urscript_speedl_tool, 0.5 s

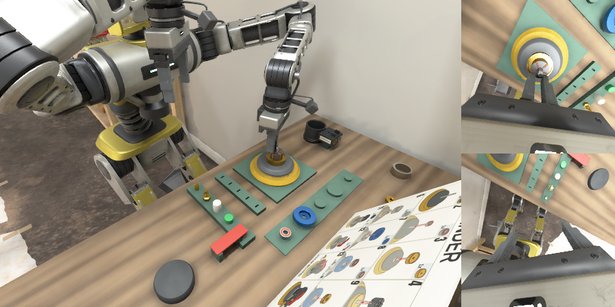R -118 218 505, 0 100 0, -16 0 -99, 92. L 112 418 551, 0 100 0, -46 1 -89, 13. Base. Camera 1289, -1 63 78, 100 1 0

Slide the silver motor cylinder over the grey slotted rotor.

speedl(in_tool([0.000, 0.000, 0.000, 0.00, 0.00, 0.00]), a=5) # right
rq_move(42) # right
speedl(in_tool([0.076, -0.034, -0.059, 0.06, 0.10, -0.15]), a=5) # left
rq_move(226) # left
set_base([0.000, 0.000, 0.000])
